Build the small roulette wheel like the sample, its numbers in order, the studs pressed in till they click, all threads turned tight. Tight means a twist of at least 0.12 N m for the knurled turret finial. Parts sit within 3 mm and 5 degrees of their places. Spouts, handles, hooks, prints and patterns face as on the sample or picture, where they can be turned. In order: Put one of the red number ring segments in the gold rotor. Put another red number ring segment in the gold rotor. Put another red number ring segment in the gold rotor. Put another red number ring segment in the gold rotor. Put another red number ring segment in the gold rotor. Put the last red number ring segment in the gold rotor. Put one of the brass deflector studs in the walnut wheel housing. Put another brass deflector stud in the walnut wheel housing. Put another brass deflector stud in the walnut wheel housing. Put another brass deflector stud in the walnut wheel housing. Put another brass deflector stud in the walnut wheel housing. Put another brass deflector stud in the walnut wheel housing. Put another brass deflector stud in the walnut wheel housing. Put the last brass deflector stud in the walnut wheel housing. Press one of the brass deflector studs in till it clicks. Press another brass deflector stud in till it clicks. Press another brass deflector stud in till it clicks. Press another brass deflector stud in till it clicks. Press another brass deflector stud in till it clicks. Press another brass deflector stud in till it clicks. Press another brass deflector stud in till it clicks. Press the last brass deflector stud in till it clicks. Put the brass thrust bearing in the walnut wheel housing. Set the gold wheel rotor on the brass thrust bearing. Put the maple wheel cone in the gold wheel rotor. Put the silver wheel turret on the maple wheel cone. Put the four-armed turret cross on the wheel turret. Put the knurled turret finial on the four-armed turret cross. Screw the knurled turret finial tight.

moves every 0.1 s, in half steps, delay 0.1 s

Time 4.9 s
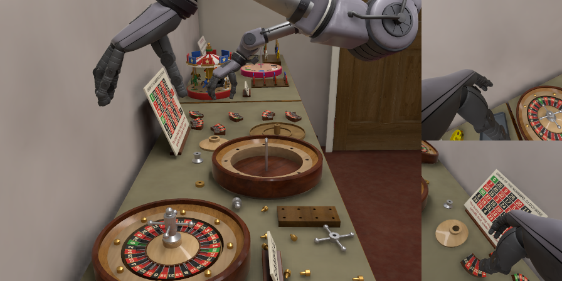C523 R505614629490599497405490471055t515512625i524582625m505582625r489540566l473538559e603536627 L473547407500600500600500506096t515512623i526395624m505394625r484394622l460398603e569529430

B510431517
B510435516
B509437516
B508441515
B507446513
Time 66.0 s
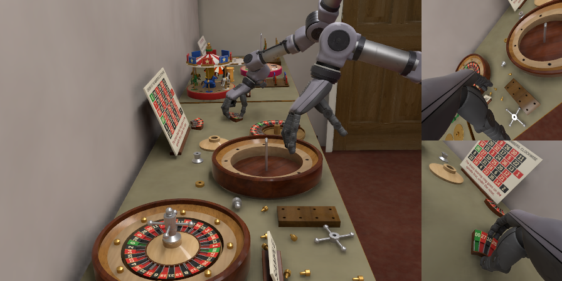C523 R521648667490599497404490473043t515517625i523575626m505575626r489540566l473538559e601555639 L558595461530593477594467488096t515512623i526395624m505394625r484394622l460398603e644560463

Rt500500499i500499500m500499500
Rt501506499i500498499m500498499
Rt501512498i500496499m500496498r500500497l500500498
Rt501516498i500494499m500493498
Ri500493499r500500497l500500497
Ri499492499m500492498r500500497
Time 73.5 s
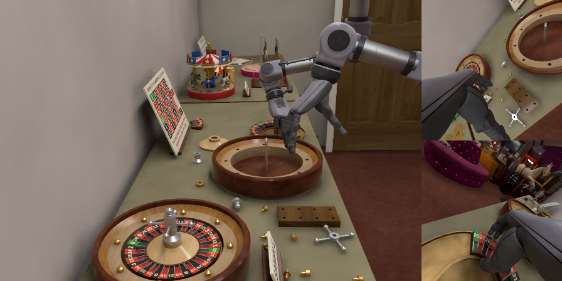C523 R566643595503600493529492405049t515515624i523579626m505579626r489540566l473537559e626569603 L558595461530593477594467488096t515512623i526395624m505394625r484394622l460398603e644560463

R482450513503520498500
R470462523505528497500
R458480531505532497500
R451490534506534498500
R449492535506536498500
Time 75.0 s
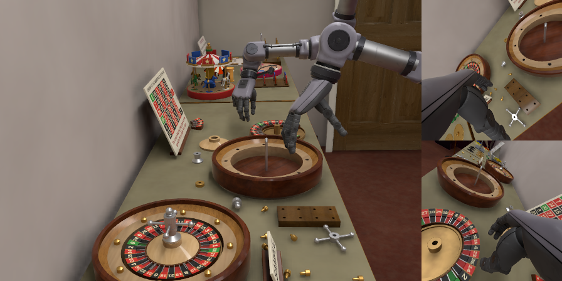C523 R531632620509600503445507416050t515514624i523580626m505579626r489540566l473537559e612565620 L558595461530593477594467488096t515512623i526395624m505394625r484394622l460398603e644560463

R477504516504520499500
R486506508503514500500
R493506505502508499500
R497506502500504500500
R498504501
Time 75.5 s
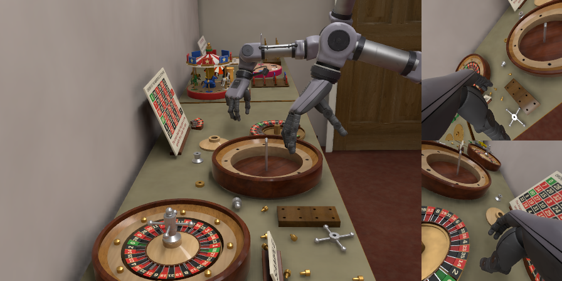C523 R526633623511599504434510425050t515514624i523580626m505579626r489540566l473537559e609565619 L558595461530593477594467488096t515512623i526395624m505394625r484394622l460398603e644560463

hold
hold
B501500500
B508496500
B521490500
B535483500
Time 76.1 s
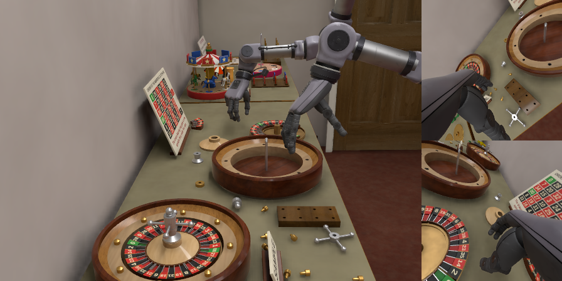C523 R525634624511599503434510425050t515514624i523580626m505579626r489540566l473537559e606565621 L556595462530593477593467488096t515512623i526395624m505394625r484394622l460398603e640559465

B546478500
B549476500
B546477500
B538481500
B524488500
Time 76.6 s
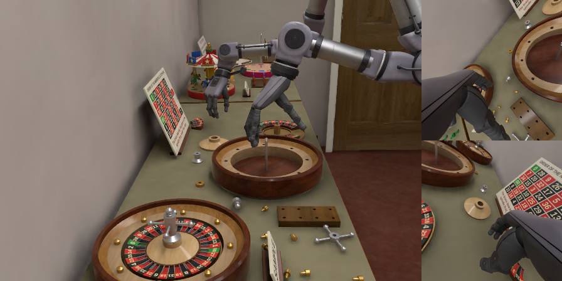C523 R501634638511599504434510425050t515514624i523580626m505579626r489540566l473537559e584565635 L533595476530593477594467488096t515512623i526395624m505394625r484394622l460398603e618560479

B510495500
hold
hold
hold
hold
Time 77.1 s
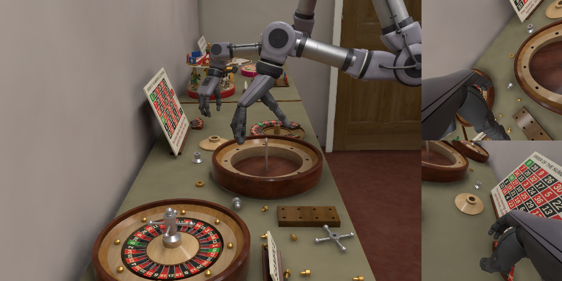C523 R498634640511599503434510425050t515514624i523580626m505579626r489540566l473537559e581565636 L530595478530593477593467488096t515512623i526395624m505394625r484394622l460398603e616560480

hold
R498500501500502500500
R490500510498508501500
R479500519500518503500
R466500531498526504500
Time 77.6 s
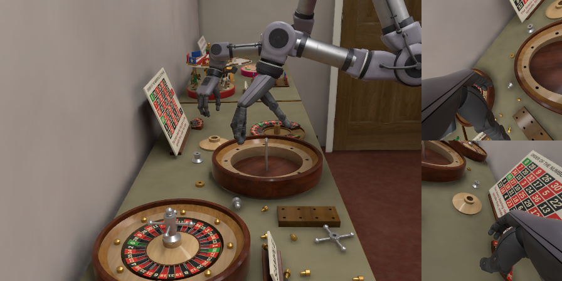C523 R496634642510599502429509430050t515514624i523580626m505579626r489540566l473537559e580565637 L529595479530593477594467488096t515512623i526395624m505394625r484394622l460398603e616560480

R454500539498532504500
R447500547498536504500
R448502548499536506500
R455506541499532506500
R464510532498528504500
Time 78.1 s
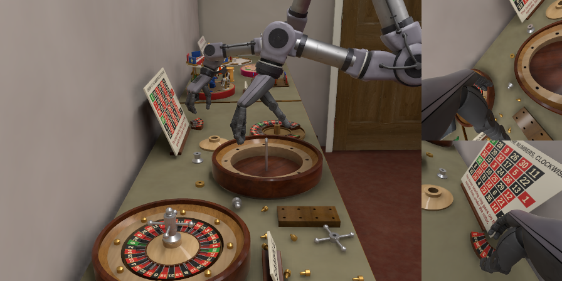C523 R483635654507600497411505454050t515514624i523580626m505579626r489540566l473537559e572562640 L529595479530593477594467488096t515512623i526395624m505394625r484394622l460398603e615560480

R480520517500518503500
R495530506
R502528499
R500516500
R500508500
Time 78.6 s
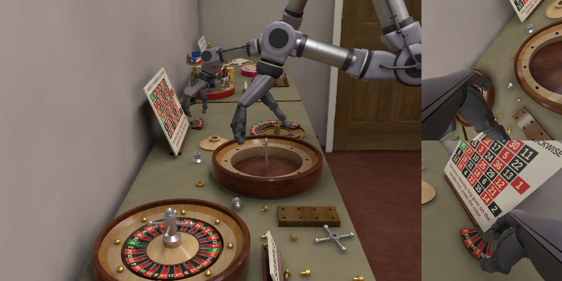C523 R480640656505600497408503461050t515514624i523580626m505579626r489540566l473537559e568561640 L529595479530593477594467488096t515512623i526395624m505394625r484394622l460398603e615560481

hold
hold
R500500500
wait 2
R498516501
R497530500498500501500
R499532498
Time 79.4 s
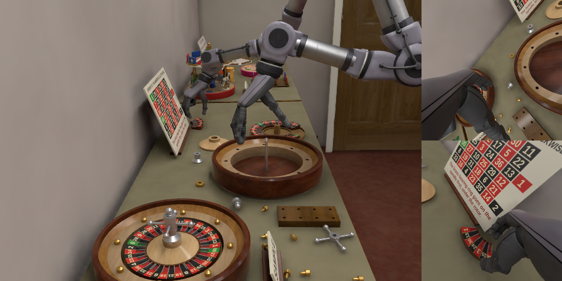C523 R480643656505600497408503461050t515514624i523580626m505579626r489540566l473537559e566561639 L529595479530593477594467488096t515512623i526395624m505394625r484394622l460398603e615560481

R500526500
R500520500
R497512500
R500508500
hold
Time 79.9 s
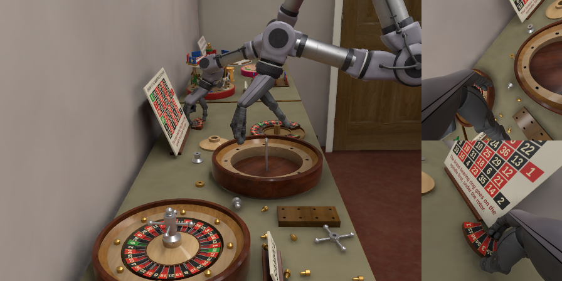C523 R480649656505600496408503461050t515514624i523580626m505579626r489540566l473537559e562560639 L529595478530593477594467488096t515512623i526395624m505394625r484394622l460398603e615560481

R500500500
hold
Rt500501500i500498500m500498500
Rt500505500i500495500m500495500
Rm500494500
Rt500504500i499495500m500494500
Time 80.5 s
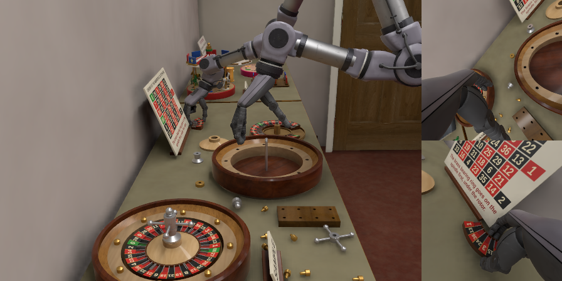C523 R480649656505600496408503461044t515517624i523576626m505576626r489540566l473537559e562560639 L529595479530593477594467488096t515512623i526395624m505394625r484394622l460398603e615560481

Rt500499500i500498500m500500499
Rt501507499i500497499m500497499
Rt501514498i500495499m500494498r500500497l500500498
Rt501519497i499492499m500492498
Ri499492499m500492498r500500497l500500497
Rt501518496i499490498m500490497r500500497
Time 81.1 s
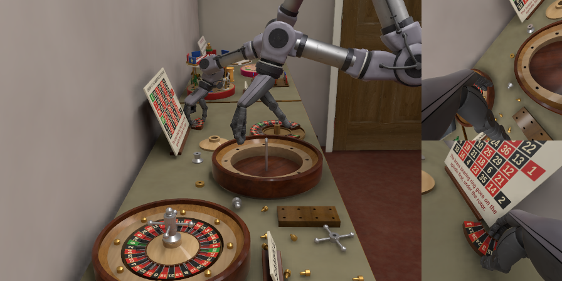C523 R480649656505600496408503461041t515519624i523575626m505574625r489540563l473537558e562560639 L529595479530593477594467488096t515512623i526395624m505394625r484394622l460398603e615560480

Rl500500498
Rr500500497l500500498
hold
R500496500m500491498r500501497l500500498
R500482500
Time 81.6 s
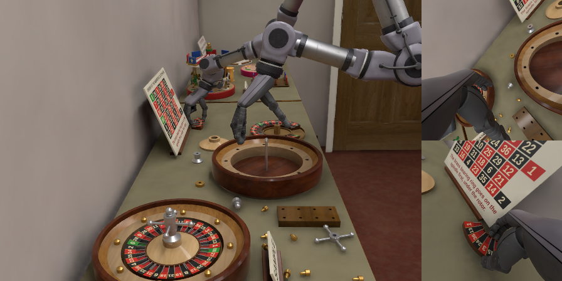C523 R480649656505600496408503461040t514518624i523574625m505574625r489540559l473537555e562560639 L529595479530593477594467488096t515512623i526395624m505394625r484394622l460398603e615560480

R500462500t502518497r500501498l500501498
R503440498
R510426493r500501498l500501498
R537436476500502500500
R564458458500504500500
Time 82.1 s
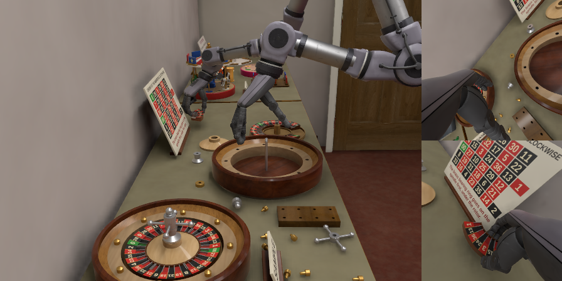C523 R481635655504600497408503461040t514518624i523574625m505574625r488542556l473538552e576563640 L529595479530593477594467488096t515512623i526395624m505394625r484394622l460398603e615560480

R582478443499504498500r500501500l500501499
R583488440
R582492443500502500500
R580496444500504500500
R572498450
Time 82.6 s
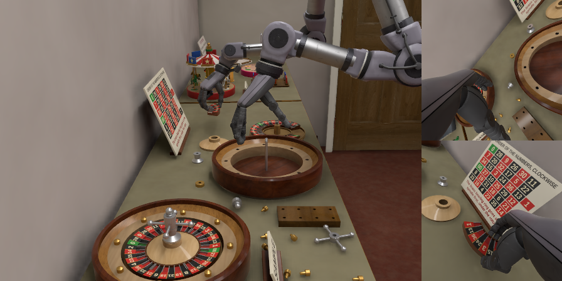C523 R503629640504600497407503464040t514518624i523574625m505574625r488543556l472539551e602566632 L529595479530593477594467488096t515512623i526395624m505394625r484394622l460398603e615560480

R555498459497502500500
R539500473
R528500481
R518500487
R511500492
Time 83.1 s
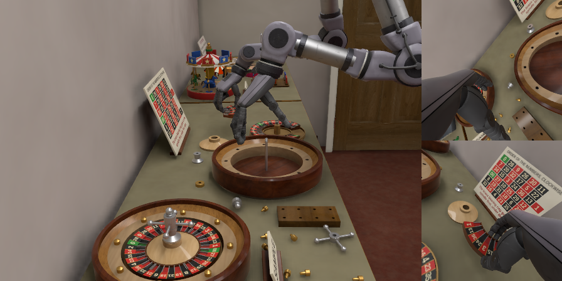C523 R515629632504600496406503466040t514518624i523574625m505574625r488543556l472539551e612565627 L529595478530593477594467488096t515512623i526395624m505394625r484394622l460398603e615560480

hold
hold
R500500500500502500500
hold
R500500500
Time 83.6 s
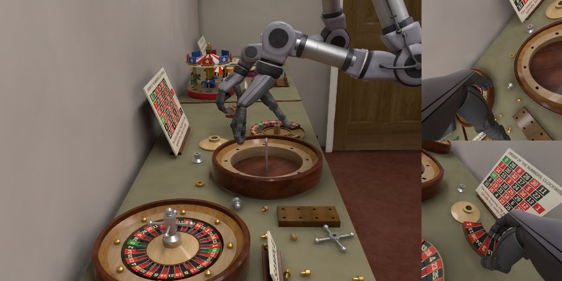C523 R516629631504600496406503466040t514518624i523574625m505574625r488543556l472539551e613565626 L529595479530593477594467488096t515512623i526395624m505394625r484394622l460398603e615560481

B499501499
B493504495
B482509486
B469515476
B458522467
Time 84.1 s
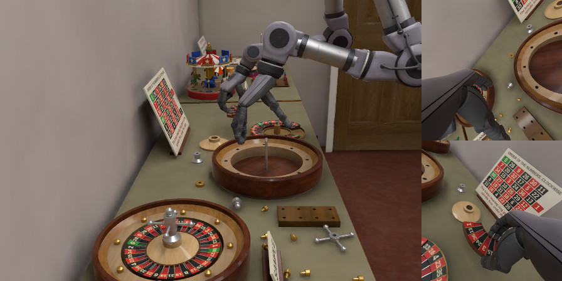C523 R522629631504600496405503469040t514518624i523574625m505574625r488543556l472539551e622565622 L531595478529593476593467485096t515512623i526395624m505394625r484394622l460398603e619560476

B451527462
B447529458
B445529456
B447528458
B453525463
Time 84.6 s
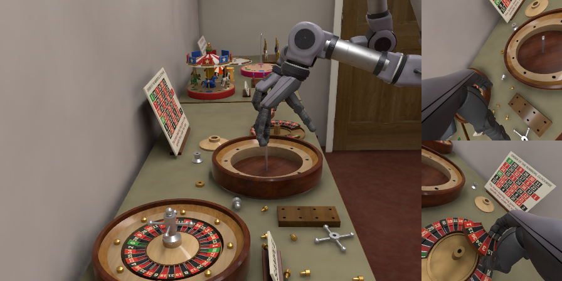C523 R560629623504600495401503483040t514518624i523574625m505574625r488543556l472539551e658565599 L546595470526592472590467472096t515512623i526395624m505394625r484394622l460398603e632560455

B461521469
Rt503519496i499492499l500501500 B471515477
B484508487
hold
hold
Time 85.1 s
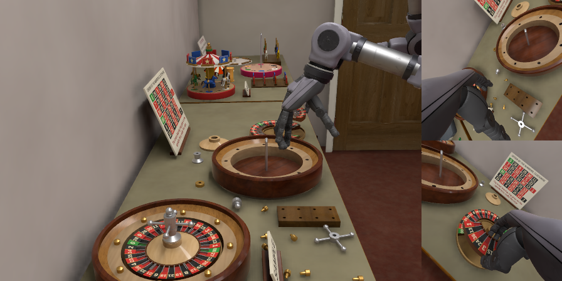C523 R581629615503600495400503492040t516519624i523574626m505574625r488543556l472540551e673565586 L554595465523593470587467464096t515512623i526395624m505394625r484394622l460398603e637560444

hold
hold
hold
hold
R500518500
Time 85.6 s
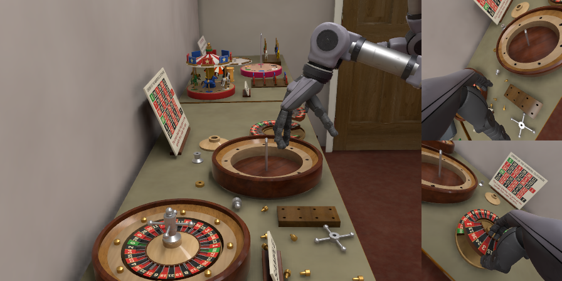C523 R580629616503600495400503492040t516519624i523574626m505574625r488543556l472540551e673565586 L553595465523593470587467464096t515512623i526395624m505394625r484394622l460398603e637560445

R502536499t501518496i499490498
R499544498
R500542500
R500534500
R500524500
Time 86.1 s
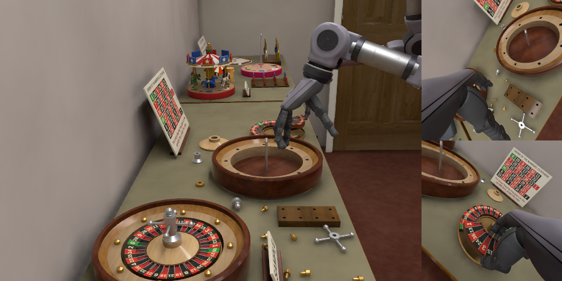C523 R580639616503600495400503492040t515518624i523574625m505574625r488543556l472540551e670566585 L553595465523593470587467464096t515512623i526395624m505394625r484394622l460398603e637560445

R500516500
R500512500
hold
hold
hold
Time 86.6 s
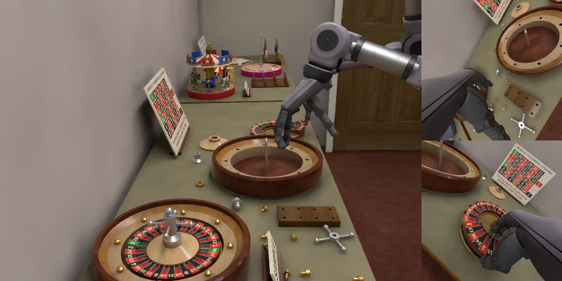C523 R580642616503600495400503492040t515518624i523574625m505574625r488543556l472540551e669567585 L553595465523593470587467464096t515512623i526395624m505394625r484394622l460398603e637560445

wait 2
R497500500504498499500
R497498500508496497500
R496498498510494498500t500518496
R496500501510496498500
R497504500509496499500
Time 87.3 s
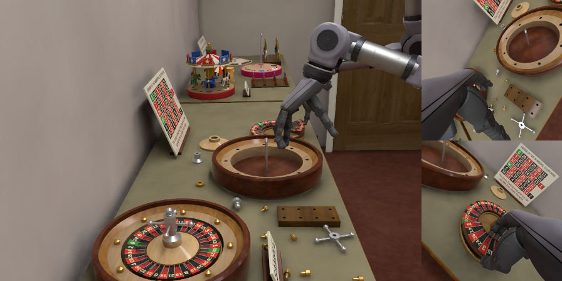C523 R579642616505600502401505489040t514518624i523574625m505574625r488543556l472540551e667567582 L553595465523593470587467464096t515512623i526395624m505394625r484394622l460398603e637560445

R497508500506498498500
R499508498502502499500
R500506497499506498500
R502506499494504502500
R501508502490502502500
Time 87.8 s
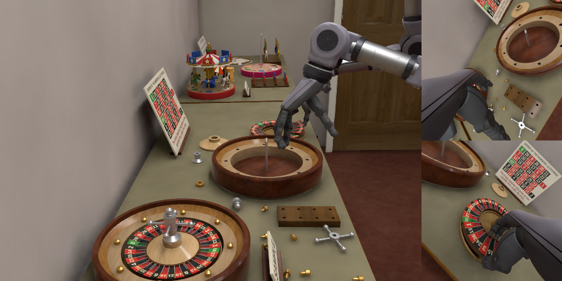C523 R579644615505600502401506491040t514518624i523574625m505574625r488543556l472540551e666567581 L553595465523593470587467464096t515512623i526395624m505394625r484394622l460398603e637560445

R501508504490500502500
R501508504490500502500
R501508502
R501508502t503518497
hold
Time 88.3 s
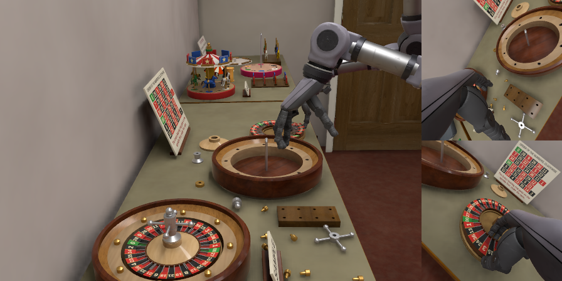C523 R579646616504600496401504491040t514518624i523574625m505574625r488543556l472540551e666567585 L553595465523593470587467464096t515512623i526395624m505394625r484394622l460398603e637560445

R500502500
hold
hold
Rt501510498i500496499m500496499
Rt499500500i500500501m500499500
Rt500499500i500501500m500501500
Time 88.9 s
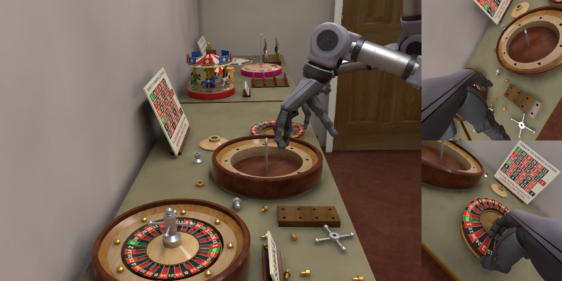C523 R579646616504600496401503491042t515517624i523574626m505574625r488543556l472540551e666567585 L553595465523593470587467464096t515512623i526395624m505394625r484394622l460398603e637560445

hold
Rt501500500i500501499m500502500
Ri500502500
Rt500497500i500504500m500505501
Rt500496500m500506501
Rt500497500m500506501
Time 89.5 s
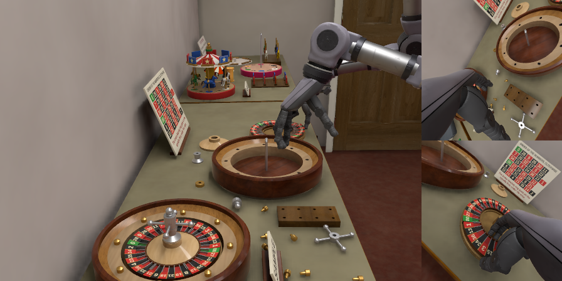C523 R579646616504600496401503491049t515513624i523578625m505576625r488543556l472540551e666567585 L553595465523593470587467464096t515512623i526395624m505394625r484394622l460398603e637560445

Rt500499500m500505501
Rt500501500m500503500r500499502l500499501
R500500500m500499500r500499505l500499504
Rr500499505l500499504
Rt500501500r500499505l500499505
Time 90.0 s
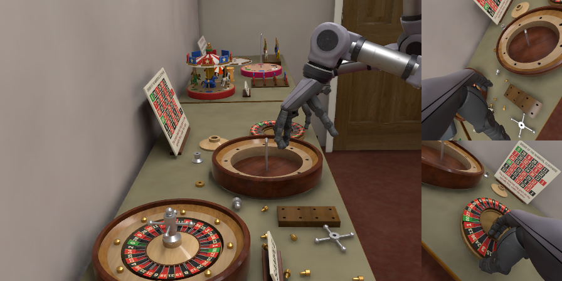C523 R579646616504600496401504491051t515513624i523579625m505580626r488542560l473539554e666567585 L553595465523593470587467464096t515512623i526395624m505394625r484394622l460398603e637560445

Rr500499505l500499504
R500492500r500499504l500499504
R500476500r500499503l500499503
R500466500
R500462500
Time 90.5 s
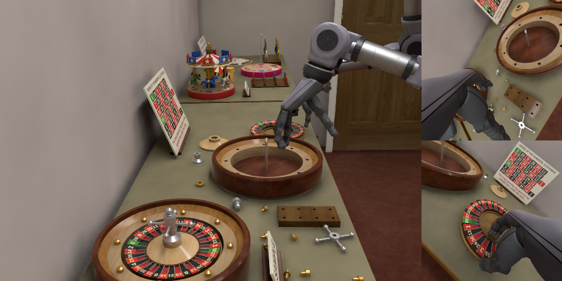C523 R579642616504600496401503491050t515514624i523579625m505580626r489540566l473538559e668567585 L553595465523593470587467464096t515512623i526395624m505394625r484394622l460398603e637560445

R500468500
R500476500
R500484500
R500492500
hold
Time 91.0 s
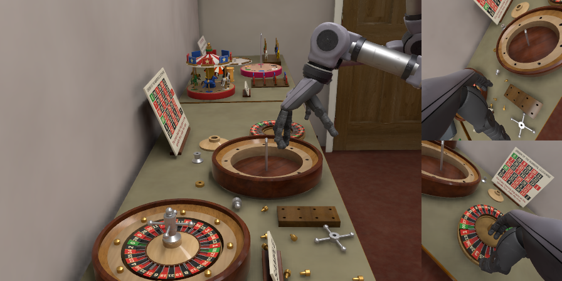C523 R580636616504600496401504491050t515514624i523579625m505580626r489540566l473538560e670566585 L553595465523593470587467464096t515512623i526395624m505394625r484394622l460398603e637560445

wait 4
Rt499498501i500504501m500495498
Rt499490501i501512502m500479487
Rt500481500i502520500m500467468
Rt500478498i502520498m500471460
Rt500484497m500486467
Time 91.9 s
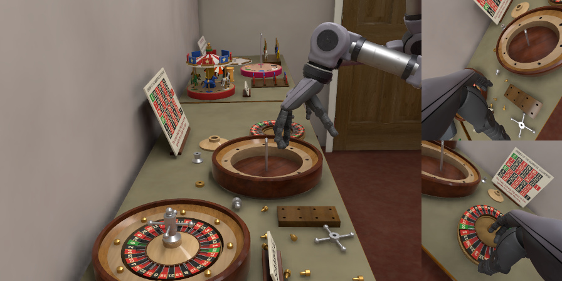C523 R579636616504600496401504491058t515500625i525595627m505551603r489540566l473538560e670566585 L553595465523593470587467464096t515512623i526395624m505394625r484394622l460398603e637560445

Rm500497480
Rm500500491
Ri500501500m500500496
hold
hold
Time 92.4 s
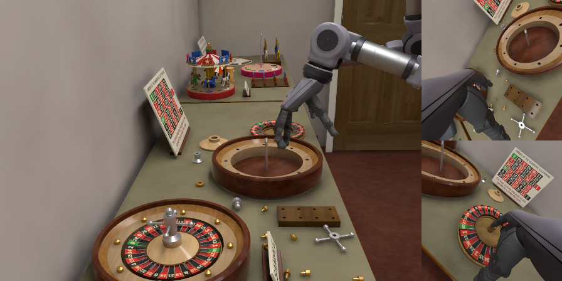C523 R579636616504600496401504491071t515488623i526605625m505544575r489540566l473538560e670566585 L553595465523593470587467464096t515512623i526395624m505394625r484394622l460398603e637560445

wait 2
R500496500t501501501i500499500 L499498498
R500480500498500501500t501510502i500496501 L495484496499498496500
R498460501496504501500t500514502i499494501 L485468493500494493500
R496442505491514501500t500514501i499493500 L459452490500490490500
R495434506487524502500t500510500i500495499 L436444489500486490500
